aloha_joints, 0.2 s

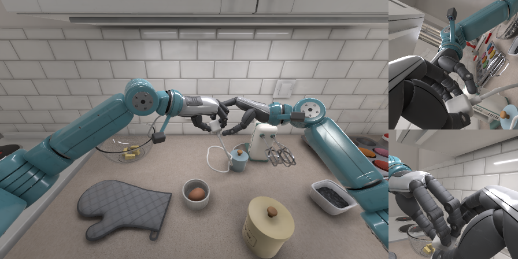R joints 63 33 -31 89 107 -57 -1, 550 -77 250, -16 81 -57, 70 49 51, 46, tips 15 16 124, 21 77 125, 4 77 125. L joints 85 23 -59 96 80 -48 -23, 546 -61 246, 42 -42 -81, -4 88 -47, 23, tips 15 -27 124, 24 -65 125, 5 -67 125. Torso joints 298. Base. Head 0 31. Camera 162 0 466, 85 0 -52, 0 -100 0
[1.479, 0.400, -1.021, 1.673, 1.399, -0.839, -0.395, 0.24, 0.015, -0.027, 0.124, 0.024, -0.065, 0.125, 0.005, -0.067, 0.125, 1.102, 0.579, -0.540, 1.561, 1.870, -1.003, -0.020, 0.48, 0.015, 0.016, 0.124, 0.021, 0.077, 0.125, 0.004, 0.077, 0.125, 0.298, 0.000, 0.000, 0.000, 0.002, 0.548]

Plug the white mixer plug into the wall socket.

[1.479, 0.400, -1.021, 1.673, 1.400, -0.839, -0.395, 0.09, 0.021, -0.069, 0.103, 0.020, -0.038, 0.113, 0.005, -0.050, 0.119, 1.125, 0.595, -0.518, 1.531, 1.898, -1.043, -0.031, 0.53, 0.015, 0.013, 0.125, 0.021, 0.080, 0.125, 0.004, 0.080, 0.125, 0.298, 0.000, 0.000, 0.000, 0.002, 0.548]
